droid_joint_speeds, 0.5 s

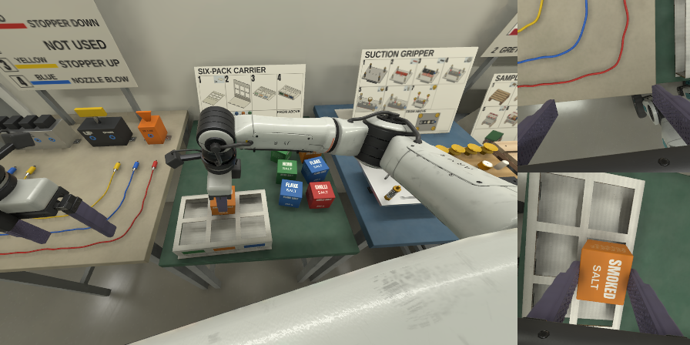R joints 69 16 -79 99 -115 91 -1, 436 7 114, 12 9 -99, 98 -17 10, 61. L joints 82 71 -82 118 -92 92 -143, 389 325 173, 0 0 -100, -16 -99 0, 128. Torso joints 395. Base. Head -15 52. Camera 143 -19 577, 60 -16 -79, -26 -97 0

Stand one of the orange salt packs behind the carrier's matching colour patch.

[0.00, -0.19, -0.06, -0.40, 0.11, 0.06, -0.16, 0.60, 0.00, 0.00, 0.00, 0.00, 0.00, 0.00, 0.00, 0.00, 0.000, 0.000, 0.000, 0.000, 0.00, 0.00]
